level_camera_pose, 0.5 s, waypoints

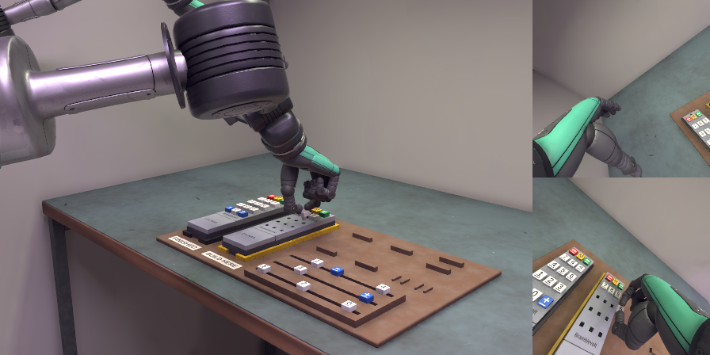R 63 325 957, -1 100 0, 74 1 68, 3, tips 18 33 107, 19 57 109, 6 44 65, -10 42 58, -22 42 52. L -108 99 1191, 0 100 0, -71 0 -70, 96, tips 15 12 123, 21 -106 124, 4 -106 125, -13 -107 122, -28 -104 102. Base. Camera 378, 0 26 96, 100 1 0
R516581489499600500574501568003t500500500i500500500m500500500r500500500l500500500 L473525548500600500429500430096t500500500i500500500m500500500r500500500l500500500 B500500500

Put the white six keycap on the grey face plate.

R516583492499600500574500567000t500502498i501495497 L473525547
